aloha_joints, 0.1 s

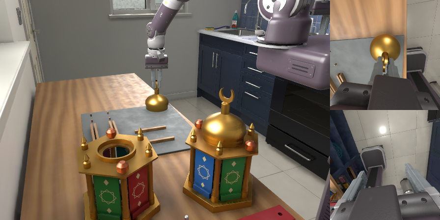R joints 13 2 18 125 0 34 -13, 330 -248 327, 0 0 -100, 0 -100 0, 94. L joints 18 64 19 53 0 44 -37, 556 349 120, 1 0 -100, -32 -95 0, 14. Torso joints 857. Base. Camera -482 730 464, 85 -35 -39, -38 -93 0
[0.313, 1.117, 0.332, 0.923, 0.004, 0.761, -0.639, 0.15, 0.220, 0.039, 0.319, 2.187, 0.001, 0.597, -0.221, 1.00, 0.857, 0.000, 0.000, 0.000]

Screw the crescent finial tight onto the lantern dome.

[0.313, 1.118, 0.332, 0.922, 0.004, 0.762, -0.639, 0.37, 0.220, 0.040, 0.319, 2.187, 0.001, 0.596, -0.221, 1.00, 0.857, 0.000, 0.000, 0.000]
